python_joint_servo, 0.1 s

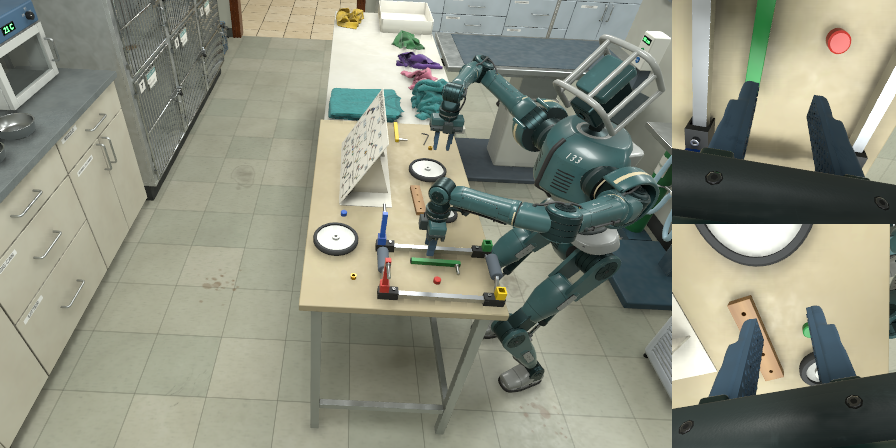R joints 135 69 -120 122 -71 93 156, 358 -300 995, 0 0 -100, -96 29 0, 34. L joints 101 21 -104 70 -77 85 -150, 561 116 921, 0 0 -100, 29 96 0, 38. Torso joints 326. Base. Camera 1105 1024 1882, -20 -73 -66, -97 23 4
right.servo_j([2.351, 1.206, -2.098, 2.123, -1.240, 1.618, 2.719])
right.gripper.move(0.034)
left.servo_j([1.762, 0.364, -1.809, 1.214, -1.344, 1.478, -2.615])
left.gripper.move(0.038)
torso.move(0.326)
base.move(0.000, 0.000, 0.000)

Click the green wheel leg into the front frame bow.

right.gripper.move(0.035)
base.move(-0.001, -0.006, 0.000)
